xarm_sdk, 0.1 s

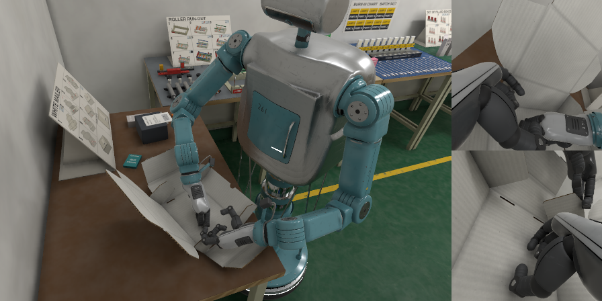R 427 19 -2, 1 0 -100, 31 95 1, 16, tips 17 25 106, 17 68 107, 6 43 75. L 449 104 106, -7 -97 -24, -92 -3 38, 33, tips 15 -14 109, 16 -80 110, 6 -43 74. Base. Camera 789 501 766, -53 -58 -62, -77 64 7
right.set_servo_cartesian([426.9, 18.9, -1.5, 179.6, 0.4, 161.7])
right.set_gripper_position(145)
right.move_thumb(17.0, 24.6, 106.4)
right.move_index(17.1, 68.3, 107.3)
right.move_middle(6.3, 43.5, 74.5)
left.set_servo_cartesian([448.9, 103.9, 105.9, 121.9, -63.2, -33.2])
left.set_gripper_position(292)
left.move_thumb(14.9, -13.6, 109.5)
left.move_index(16.0, -79.7, 110.1)
left.move_middle(6.3, -43.5, 74.2)
base.move(0.0, 0.0, 0.0)

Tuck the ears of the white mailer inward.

right.set_servo_cartesian([426.4, 17.3, -8.1, 180.0, 0.3, 161.7])
right.set_gripper_position(173)
right.move_thumb(16.7, 23.6, 107.2)
right.move_index(16.1, 72.8, 110.2)
right.move_middle(6.3, 43.6, 74.6)
left.set_servo_cartesian([421.8, 102.9, 95.6, 126.9, -66.9, -37.4])
left.set_gripper_position(279)
left.move_thumb(14.9, -13.5, 109.4)
left.move_index(14.0, -76.3, 110.2)
left.move_middle(6.3, -43.5, 74.8)
base.move(-0.1, 0.0, 0.0)
